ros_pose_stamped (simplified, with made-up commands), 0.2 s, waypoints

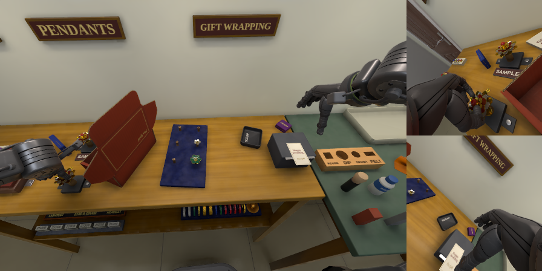R 435 -312 257, 0 0 -100, 100 0 0, 81, tips 13 -10 103, 18 89 104, 3 90 105, -11 90 102, -24 88 86. L 437 406 70, 0 -1 -100, -52 -85 0, 10, tips 14 -23 90, 15 -56 92, 5 -37 62, -8 -34 55, -18 -33 49. Base. Camera 131 -8 567, 65 -6 -76, -9 -100 0
right_pose: {position: {x: 0.4353, y: -0.3121, z: 0.2572}, orientation: {x: -0.707, y: -0.707, z: 0.000, w: 0.001}}
right_gripper: {position: 0.0806}
right_thumb: {thumb_x: 0.0125, thumb_y: -0.0103, thumb_z: 0.1033}
right_index: {index_x: 0.0178, index_y: 0.0890, index_z: 0.1043}
right_middle: {middle_x: 0.0033, middle_y: 0.0896, middle_z: 0.1053}
right_ring: {ring_x: -0.0105, ring_y: 0.0899, ring_z: 0.1022}
right_little: {little_x: -0.0237, little_y: 0.0878, little_z: 0.0858}
left_pose: {position: {x: 0.4370, y: 0.4059, z: 0.0697}, orientation: {x: 0.963, y: -0.269, z: 0.001, w: 0.002}}
left_gripper: {position: 0.0104}
left_thumb: {thumb_x: 0.0143, thumb_y: -0.0232, thumb_z: 0.0904}
left_index: {index_x: 0.0149, index_y: -0.0557, index_z: 0.0919}
left_middle: {middle_x: 0.0054, middle_y: -0.0367, middle_z: 0.0622}
left_ring: {ring_x: -0.0080, ring_y: -0.0342, ring_z: 0.0553}
left_little: {little_x: -0.0180, little_y: -0.0333, little_z: 0.0494}
base: {forward: 0.0000, left: 0.0000, turn_left: 0.000}

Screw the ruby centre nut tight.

right_pose: {position: {x: 0.4346, y: -0.3118, z: 0.2573}, orientation: {x: -0.707, y: -0.707, z: 0.001, w: 0.001}}
left_pose: {position: {x: 0.4360, y: 0.4071, z: 0.0689}, orientation: {x: 0.966, y: -0.259, z: 0.000, w: 0.000}}
left_gripper: {position: 0.0106}
left_thumb: {thumb_x: 0.0141, thumb_y: -0.0231, thumb_z: 0.0904}
left_middle: {middle_x: 0.0054, middle_y: -0.0361, middle_z: 0.0625}
left_ring: {ring_x: -0.0080, ring_y: -0.0340, ring_z: 0.0549}
left_little: {little_x: -0.0177, little_y: -0.0333, little_z: 0.0487}
